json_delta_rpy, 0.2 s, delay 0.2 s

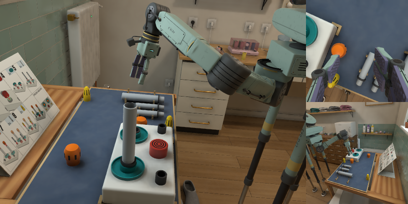R 736 -6 229, 22 10 -97, 40 -92 0, 57. Base. Camera 671 929 603, 0 -89 -46, -100 -4 8

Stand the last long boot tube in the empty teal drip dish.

{"arm": {"position": {"x": 4.5, "y": -39.5, "z": -14.5}, "rotation": {"roll": -2.3, "pitch": 6.8, "yaw": -4.4}}}
